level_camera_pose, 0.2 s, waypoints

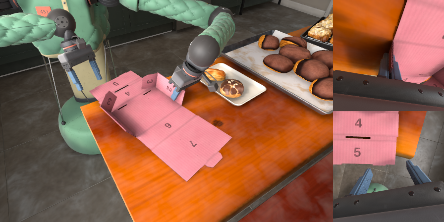R -286 470 660, 29 91 -30, -53 -11 -84, 80. L 26 495 605, -37 92 16, -70 -16 -70, 2. Base. Camera 1270, -1 68 73, 100 1 0
R428618415529591470447489416080 L507624401463592516430484430002 B500500500

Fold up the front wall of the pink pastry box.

R429623411529591471444491417100 L507624401463591516430485430000
